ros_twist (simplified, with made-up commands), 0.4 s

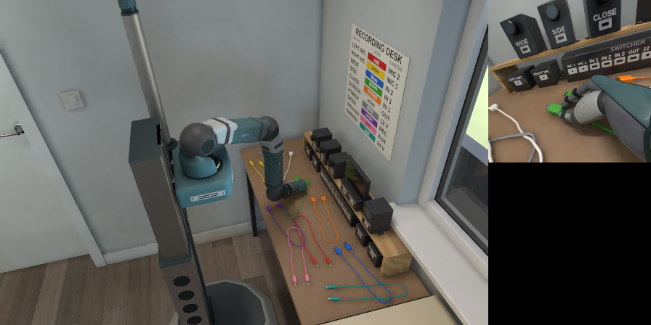R 504 338 9, 21 81 -55, 97 -25 0, 0, tips 20 40 125, 24 61 128, 7 44 64. Base. Camera 60 -997 1219, 11 79 -60, 97 -21 -9

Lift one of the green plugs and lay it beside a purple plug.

twist: {linear: {x: 0.000, y: 0.000, z: 0.000}, angular: {x: 0.00, y: 0.00, z: 0.00}}
gripper: {position: 0.021}
thumb: {thumb_x: -0.005, thumb_y: -0.075, thumb_z: 0.009}
index: {index_x: -0.010, index_y: 0.074, index_z: 0.009}
middle: {middle_x: -0.002, middle_y: 0.000, middle_z: 0.023}
cmd_vel: {linear: {x: 0.000, y: 0.000}, angular: {z: 0.000}}
